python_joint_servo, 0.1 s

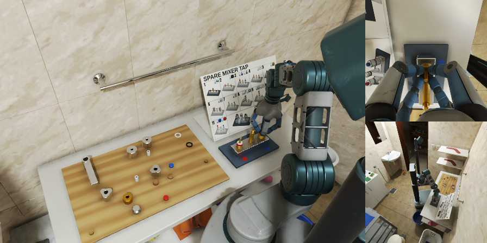R joints 123 -61 25 105 0 50 -165, 148 -481 90, 0 0 -100, -22 97 0, 20, tips 0 -19 157, 19 0 158, 0 20 158, -20 0 158. Torso joints 594. Base. Camera 55 463 916, 34 -66 -67, -88 -47 2
arm.servo_j([2.155, -1.065, 0.443, 1.825, -0.002, 0.877, -2.884])
arm.gripper.move(0.020)
arm.move_thumb(0.000, -0.019, 0.157)
arm.move_index(0.019, 0.000, 0.158)
arm.move_middle(0.000, 0.020, 0.158)
arm.move_ring(-0.020, 0.000, 0.158)
torso.move(0.594)
base.move(0.000, 0.000, 0.000)

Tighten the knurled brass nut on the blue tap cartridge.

arm.servo_j([2.117, -1.017, 0.435, 1.855, -0.004, 0.855, -2.509])
arm.move_thumb(0.000, -0.020, 0.158)
arm.move_index(0.020, 0.000, 0.158)
